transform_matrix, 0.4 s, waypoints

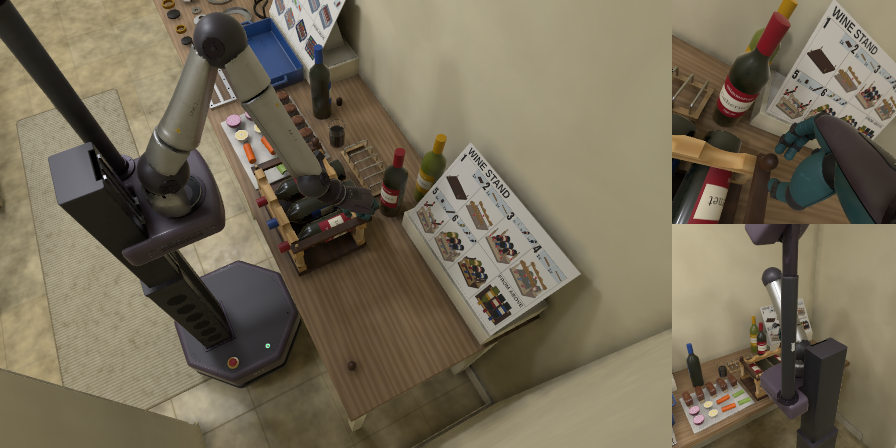R 477 -197 215, 1 1 -100, 97 -26 1, 31, tips 14 24 124, 24 70 126, 6 70 125, -10 41 63, -22 39 56. Base. Camera 165 -731 1255, 20 44 -87, 89 -45 -2
matrix: 0.257 0.966 0.007 0.477 0.966 -0.257 0.006 -0.197 0.007 0.005 -1.000 0.215; gripper: 0.031; thumb: 0.014 0.024 0.124; index: 0.024 0.070 0.126; middle: 0.006 0.070 0.125; ring: -0.010 0.041 0.063; little: -0.022 0.039 0.056
base: 0.000 0.000 0.000

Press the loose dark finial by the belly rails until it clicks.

matrix: 0.257 0.966 -0.003 0.467 0.966 -0.257 0.004 -0.198 0.003 -0.003 -1.000 0.206; thumb: 0.015 0.024 0.124; index: 0.024 0.070 0.125; middle: 0.006 0.070 0.126; ring: -0.010 0.041 0.065; little: -0.021 0.039 0.059
